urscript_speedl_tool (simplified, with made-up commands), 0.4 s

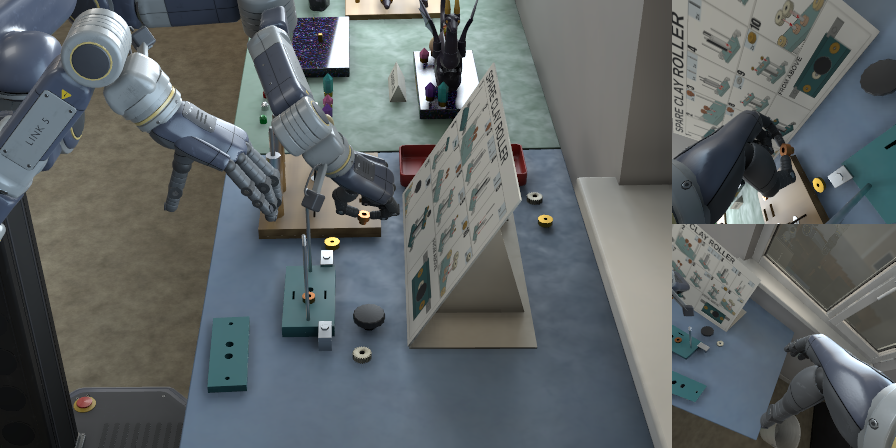R -154 713 1100, 0 100 0, 100 0 -1, 96, tips 15 -12 123, 21 106 124, 4 106 125, -13 107 122, -28 104 102. L 17 1000 1490, -11 90 43, -99 -13 3, 7, tips 17 -31 106, 18 -61 108, 6 -45 66, -10 -42 59, -21 -41 53. Base. Camera 1100, -2 56 83, 100 3 0

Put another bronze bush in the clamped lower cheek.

right: speedl(in_tool([0.000, 0.000, 0.000, 0.00, 0.00, 0.00]), a=5)
right: rq_move(0)
right: set_thumb([0.000, 0.000, 0.000])
right: set_index([0.000, 0.000, 0.000])
right: set_middle([0.000, 0.000, 0.000])
right: set_ring([0.000, 0.000, 0.000])
right: set_little([0.000, 0.000, 0.000])
left: speedl(in_tool([0.178, 0.073, -0.032, 0.32, -0.03, 0.26]), a=5)
left: rq_move(255)
left: set_thumb([0.000, -0.006, -0.002])
left: set_index([0.001, 0.003, -0.003])
left: set_middle([0.000, 0.000, -0.005])
left: set_ring([-0.002, -0.004, -0.004])
left: set_little([0.000, -0.003, -0.003])
set_base([0.000, 0.000, 0.000])
